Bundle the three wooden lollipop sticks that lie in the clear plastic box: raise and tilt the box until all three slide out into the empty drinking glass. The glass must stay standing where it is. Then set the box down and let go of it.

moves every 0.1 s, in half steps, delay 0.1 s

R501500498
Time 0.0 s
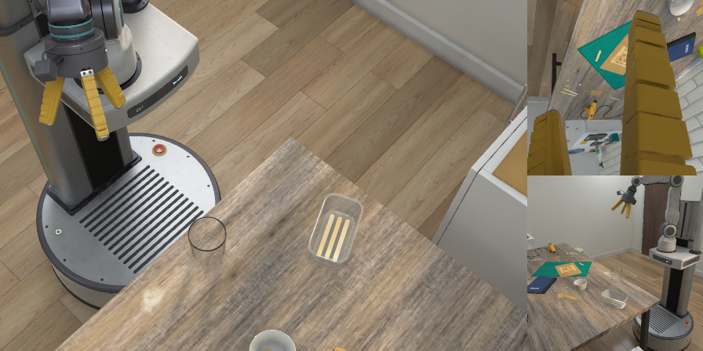C557 R437720415508589455600491500101e422665508

R501504498
R501512498e500510500
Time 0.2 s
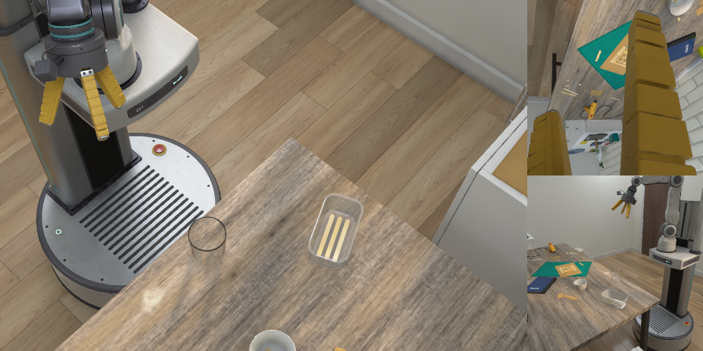C557 R438720415508589455600491500101e422665508

R500522497e500522500
R500532497e500534500
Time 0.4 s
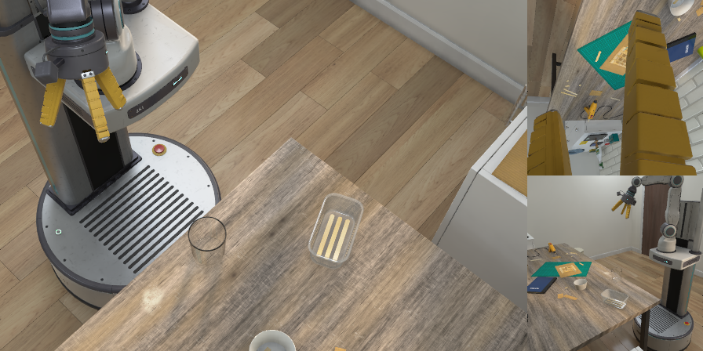C557 R437722415508589455600491500101e422667508

R501540498e500540500
R501550498e500542500
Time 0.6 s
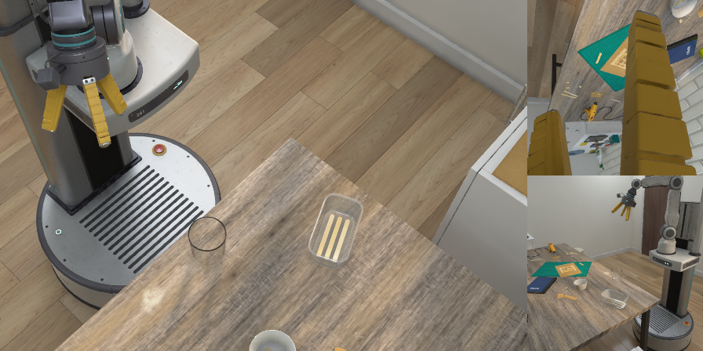C557 R438728415508589455600491500101e422671508

R501552498e500542500
R500548497e500542500
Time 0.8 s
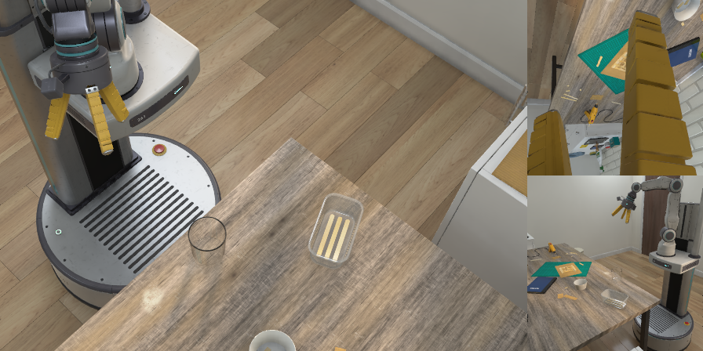C557 R438732415508589455600491500101e422676508

R500542497e500542500
R501542498e500542500
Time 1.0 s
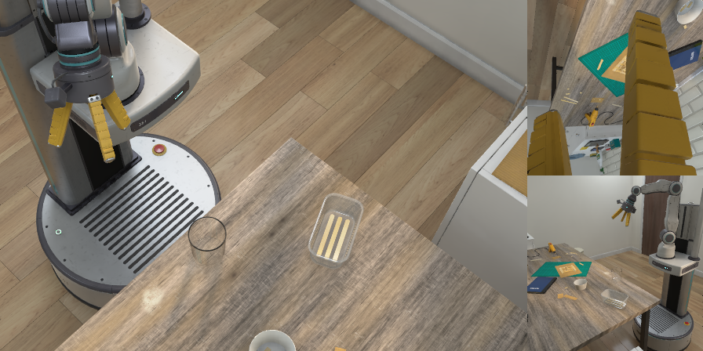C557 R437738415508589455600491500101e422680508

R501540498e500542500
R501542498e500542500
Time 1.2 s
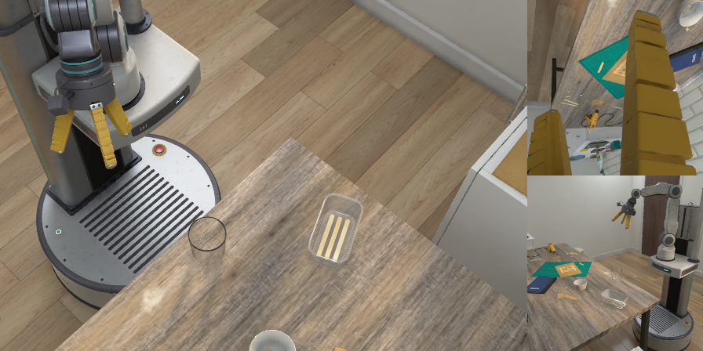C557 R438742415508589455600491500101e422685508

R498544499e500542500
R500542500e500542500
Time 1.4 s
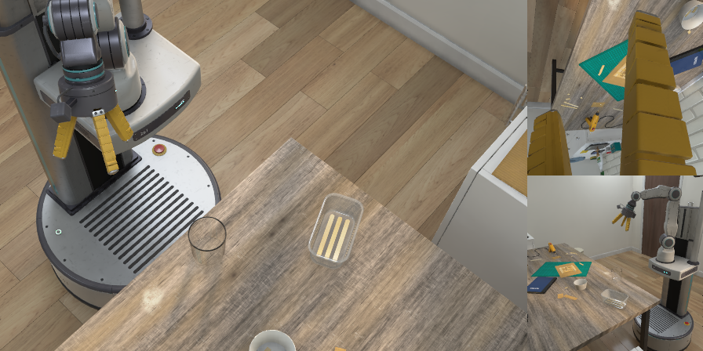C557 R437746415508589455600491500101e422689508

R501542498e500542500
R501540498e500542500
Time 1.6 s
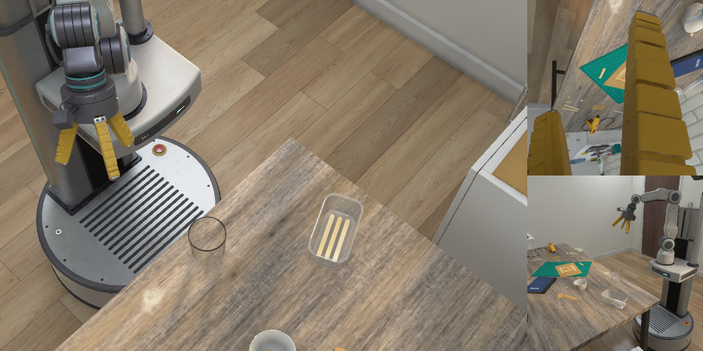C557 R438752415508589455600491500101e422694508

R500542497e500542500
R500542497e500542500
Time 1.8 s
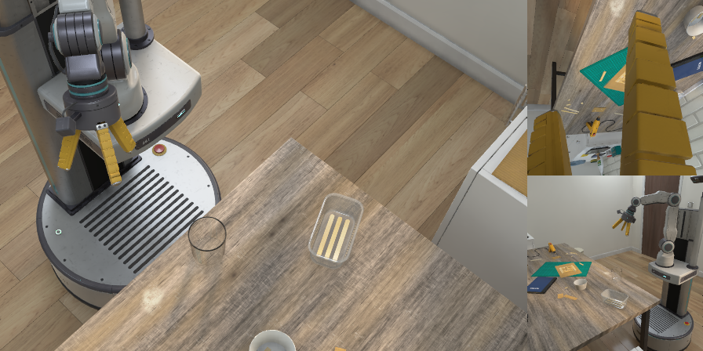C557 R437755415508589455600491500101e422698508

R501542498e500542500
R501540498e500542500
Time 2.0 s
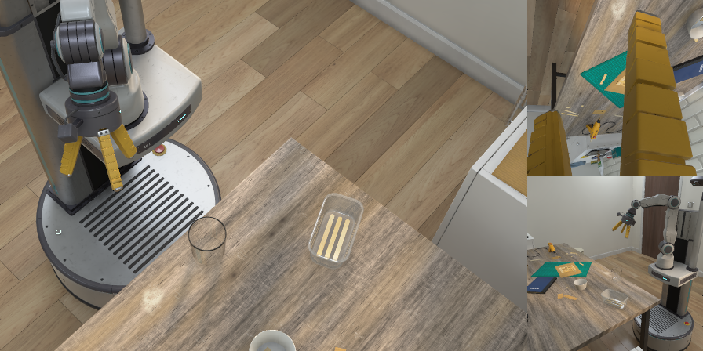C557 R437760415508589455600491500101e422703508

R501540498e500542500
R500542497e500542500
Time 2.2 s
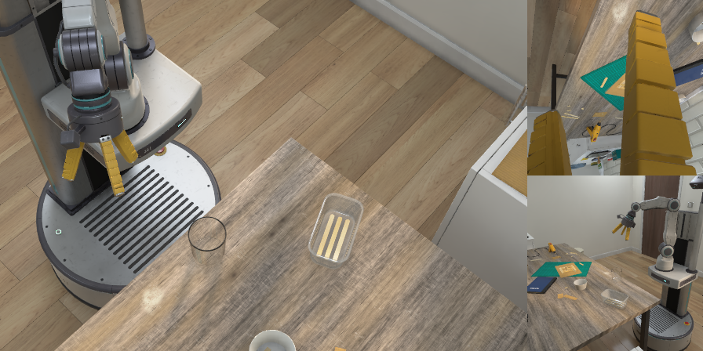C557 R438764415508589455600491500101e422707508

R501544498e500542500
R501544498e500542500
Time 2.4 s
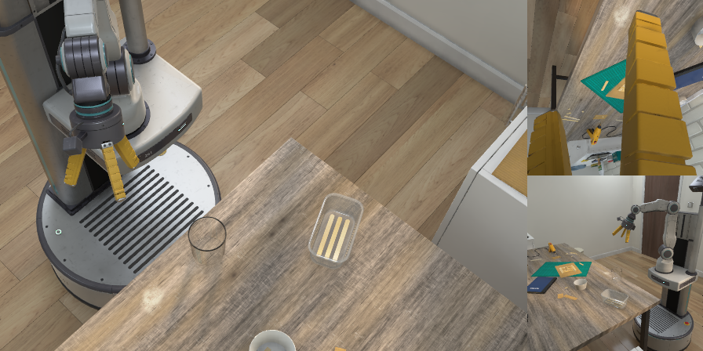C557 R438768415508589455600491500101e422712508

R500538500e500542500
R498530499e500542500
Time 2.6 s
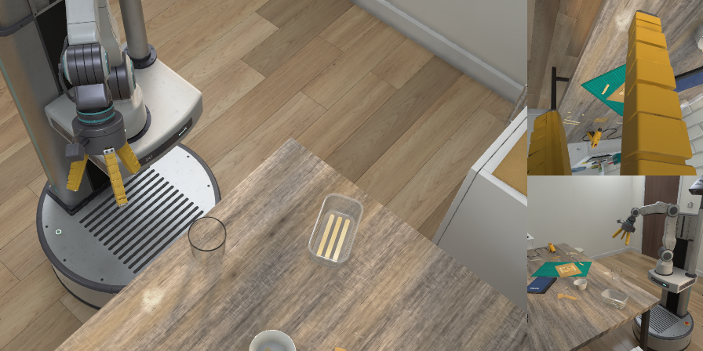C557 R438773415508589455600491500101e422716508

R500518497e500530500
R501508498
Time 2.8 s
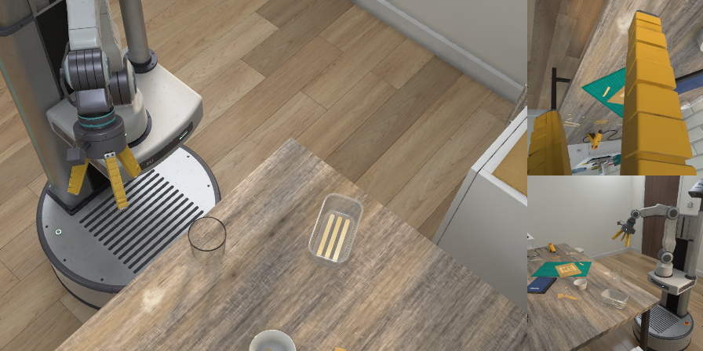C557 R437775415508589455600491500101e422720508

hold
hold
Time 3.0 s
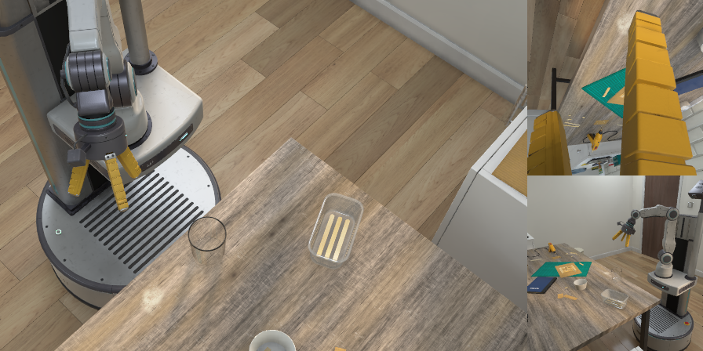C557 R438775415508589455600491500101e422720508

hold
R510504498500502497460
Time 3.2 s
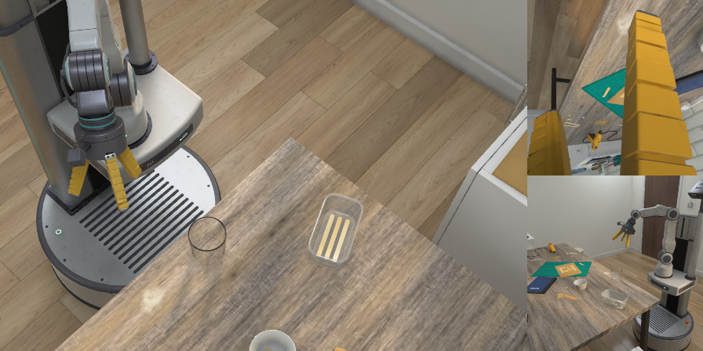C557 R438775415508589455600491500101e422720508

R524506499500504494460
R544510501502508488460
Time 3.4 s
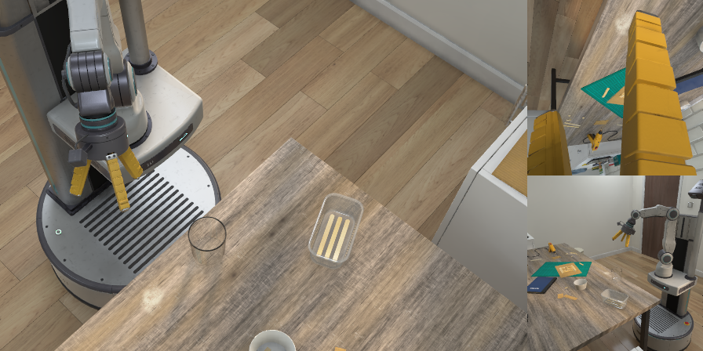C557 R441775415509589454599488498101e422720508

R567514502503512484500
R594520501504518477500
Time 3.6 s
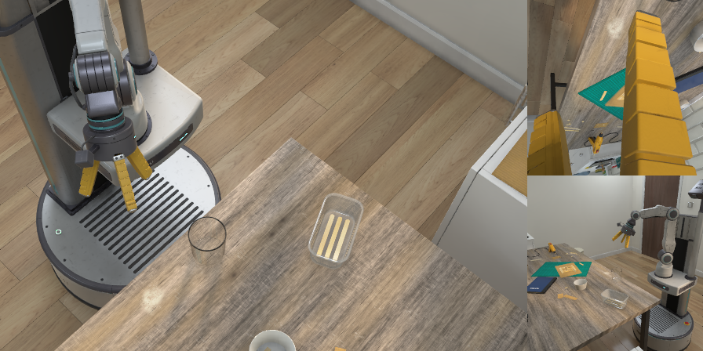C557 R448777415513588455598482492094e422720507

R615524504505524470460
R627530505509532465460
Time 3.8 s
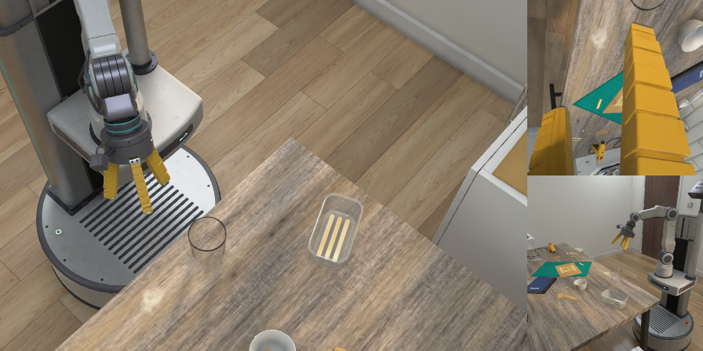C557 R460780415519587455594471482078e423720504

R633532508512538461464
R635536508517544459500
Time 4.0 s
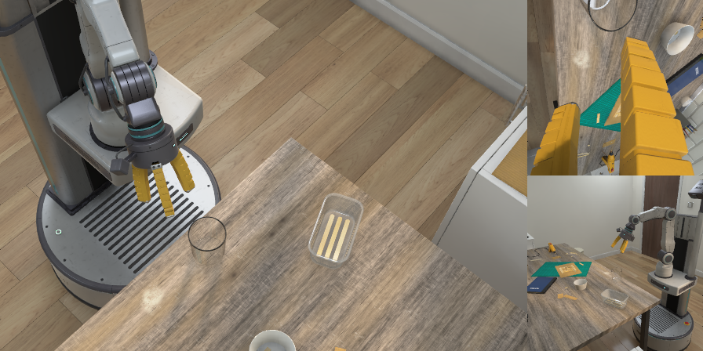C557 R470782415523587456588462471065e425720500

R635540508519550456500
R630546508523558454500
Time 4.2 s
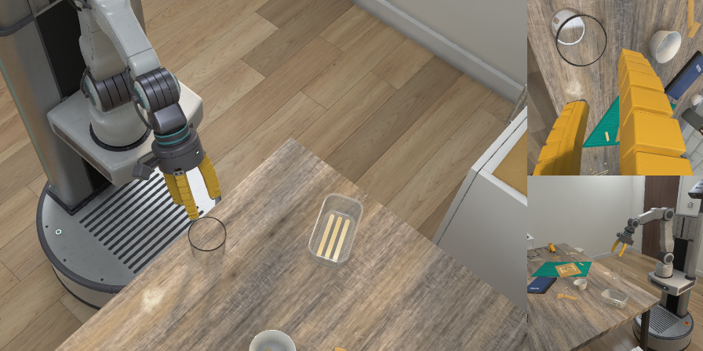C557 R483787416528586458574452453048e429721495

R626548510526564451500
R613550509529566451500
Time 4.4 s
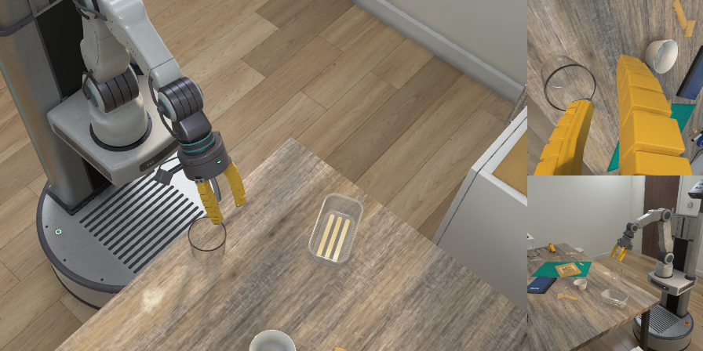C557 R496792416534585459552447433047e434722491

R599552511533568452500
R583552510535570453500
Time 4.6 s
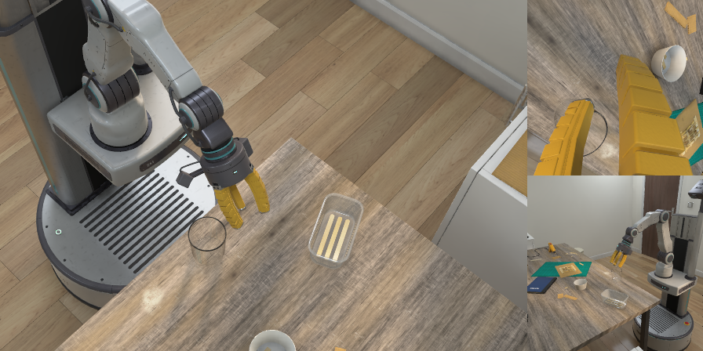C557 R508799417539583460517451415047e440724487

R570552507535570453500
R554552507535568456500
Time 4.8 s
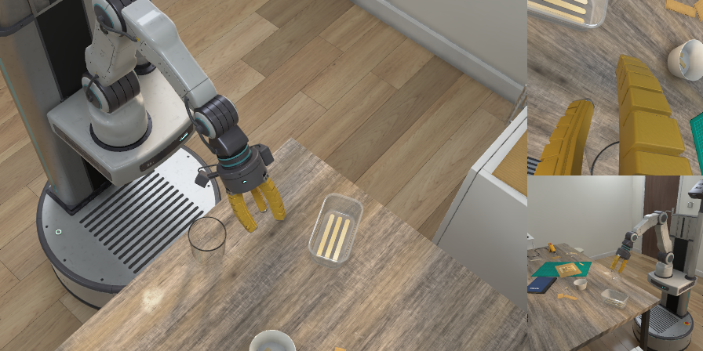C557 R513803417541582460494459409047e444725484

R543550505532564459500
R529544503529554466500
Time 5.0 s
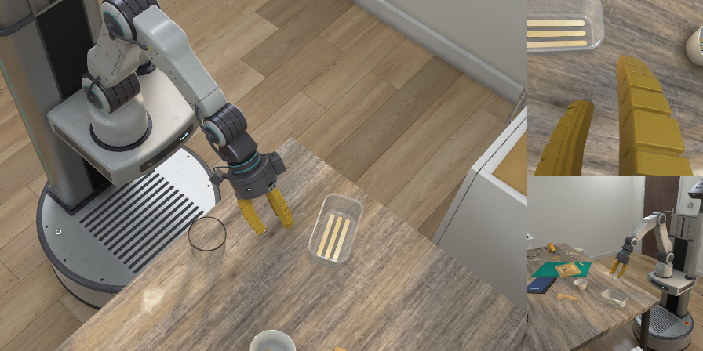C557 R517808418543581460467473410047e448727482

R519536503523544473500
R510524503517530480500
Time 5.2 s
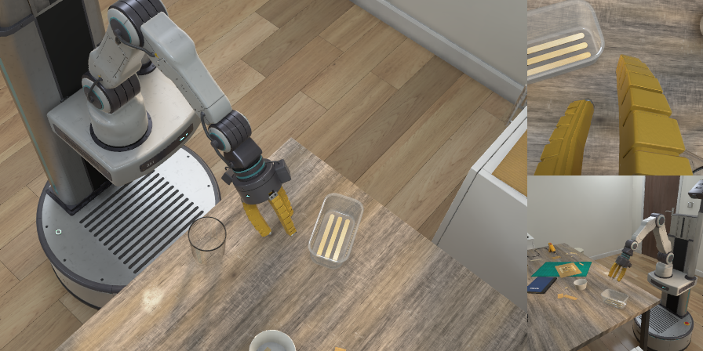C557 R520812418545580460450485415047e450728480

R506512502510518488500
R502506501
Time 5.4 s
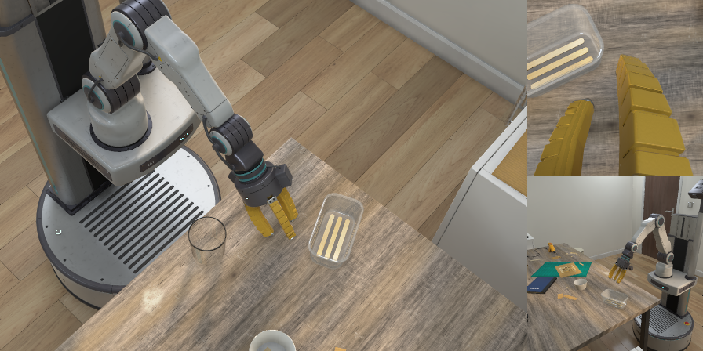C557 R520814418546579459443491418047e451729480

R500502500501502498500
hold
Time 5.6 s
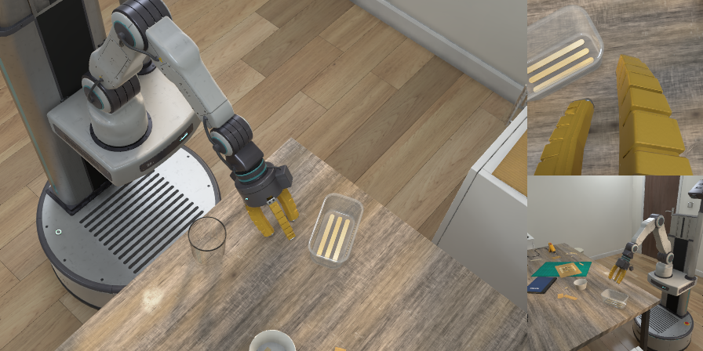C557 R520814419546579459442492419047e451729480

hold
R508498491
R520494480500498503500
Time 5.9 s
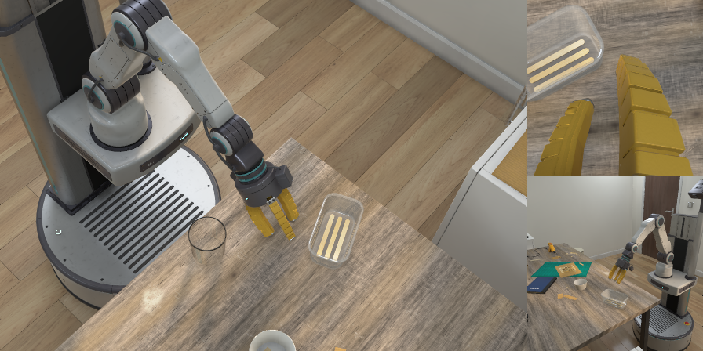C557 R520814418546579459443491419047e451729480

R537492460502498504500
R550494448502498504500
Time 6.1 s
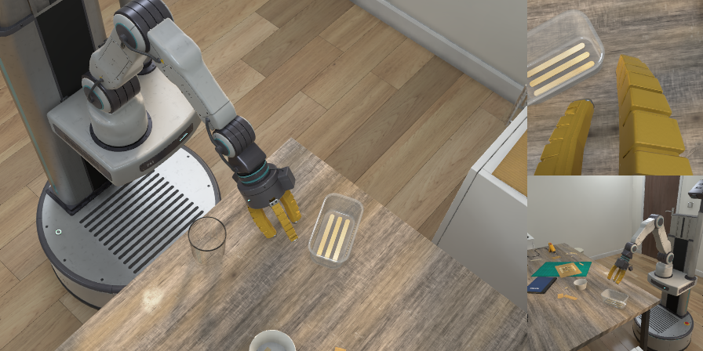C557 R525813414545580460443491418047e454731477

R558516447502498504500
R556538456500496503500
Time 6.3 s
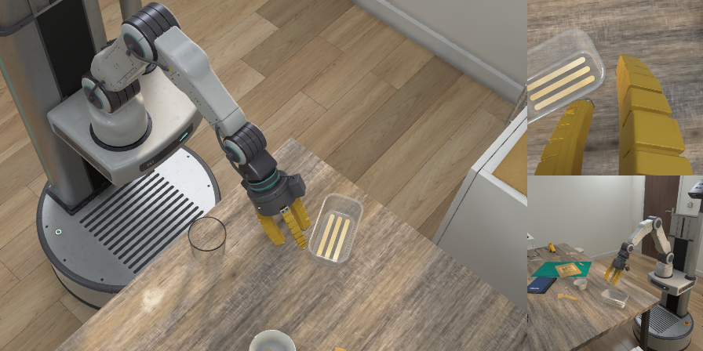C557 R529813410544581461444491418047e459736472

R547548472
R539548488498496499500
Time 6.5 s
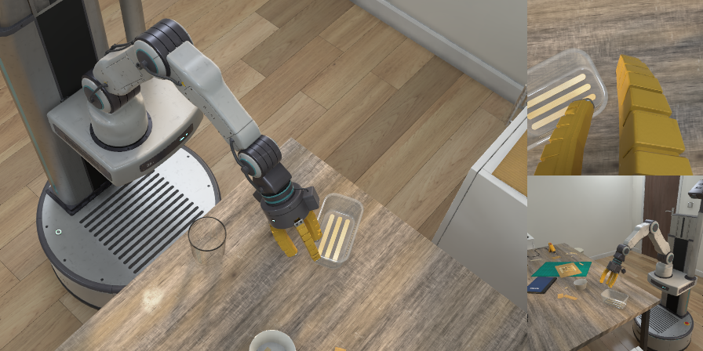C557 R536819405543582462445490417047e464741468

R531544498
R524538502498498499500
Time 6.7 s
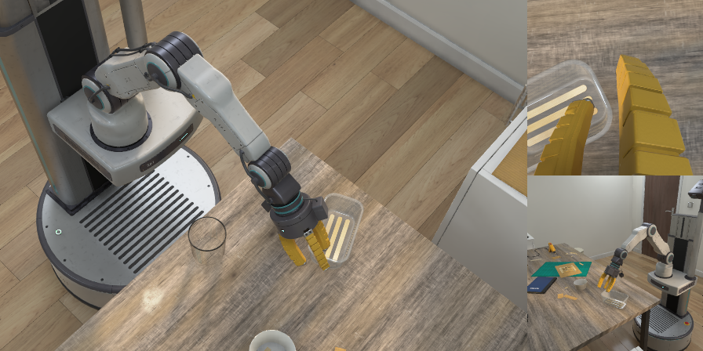C557 R539823405544582462446490416047e468744466

R516524503498498499500
R510516503
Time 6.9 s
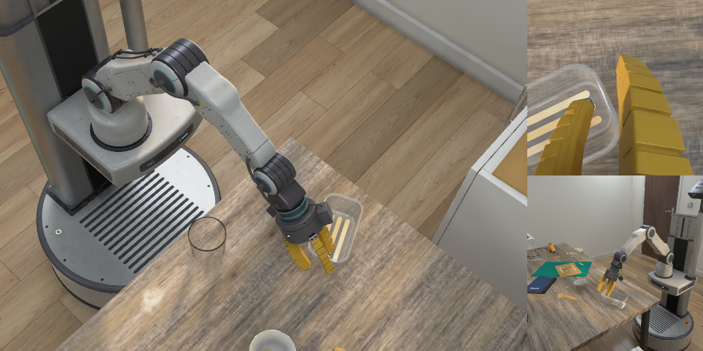C557 R542827405545581463447490416047e469746466

hold
R502502501500500500500
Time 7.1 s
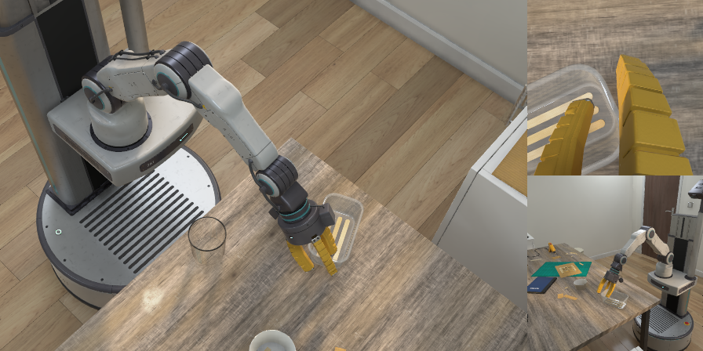C557 R542828405545581463447490416047e470747465

hold
hold
R498500499500500500460
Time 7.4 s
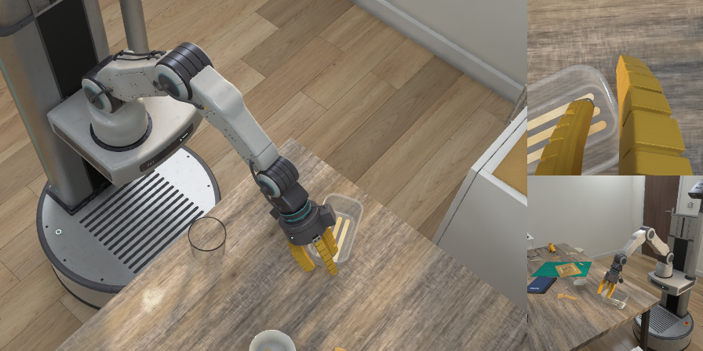C557 R542828406545581463447490416047e470747466

R498500499500500500460
R498500499500500500460
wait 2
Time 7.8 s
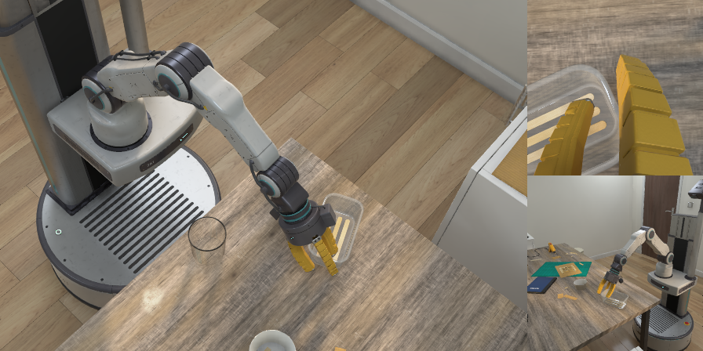C557 R542828405545581463447490415042e470747465

R498500499500500500460
R498500499500500500465
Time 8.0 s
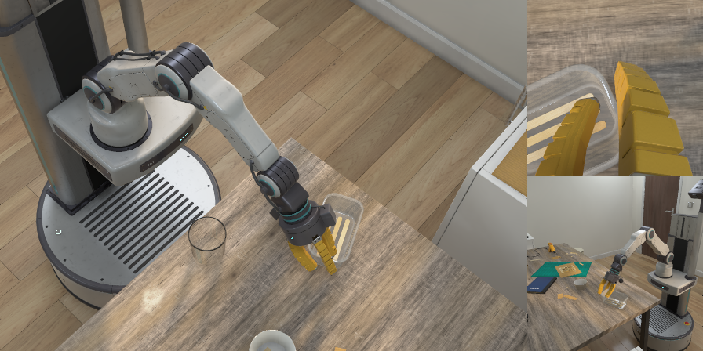C557 R542828405545581463447490415027e470747465

hold
hold
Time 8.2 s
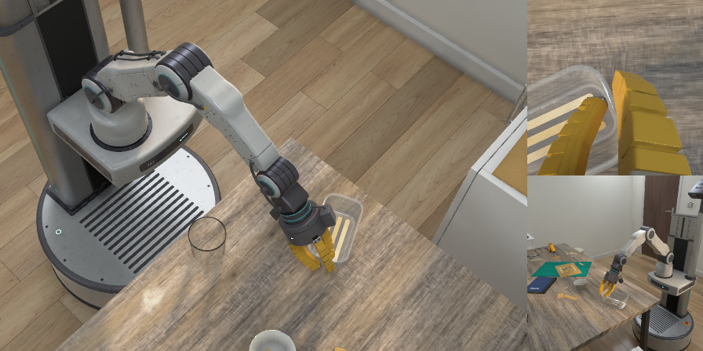C557 R542828405545581463447490416014e470747465

hold
R497500500
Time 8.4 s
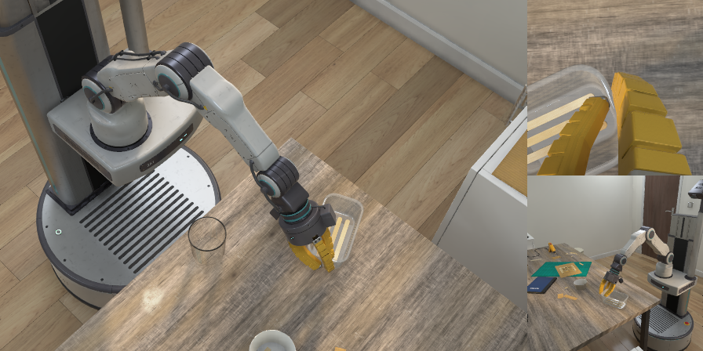C557 R543828406545581463447490416012e470747466

hold
hold
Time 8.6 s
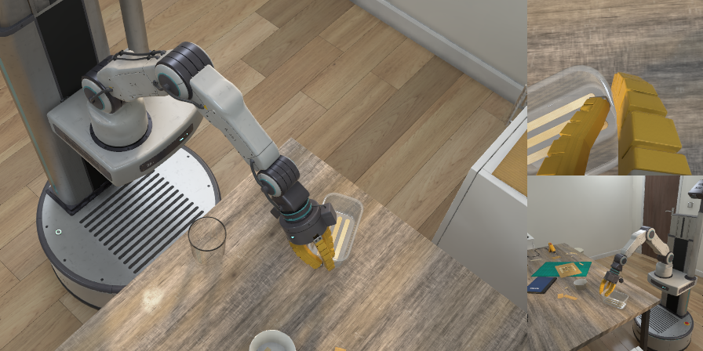C557 R543828406545581463447491416011e470746466

hold
hold
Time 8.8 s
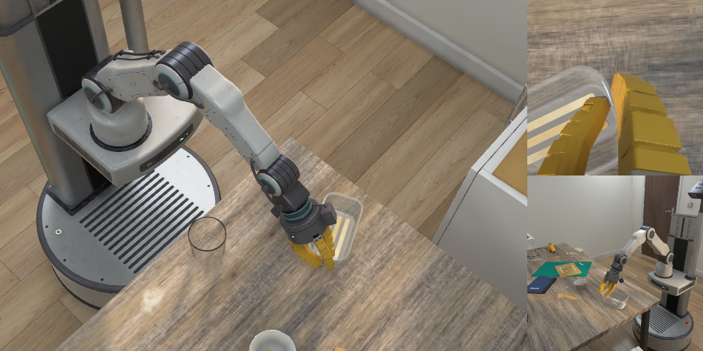C557 R543828406545581463447491416011e470746466

R495498496
R496490499
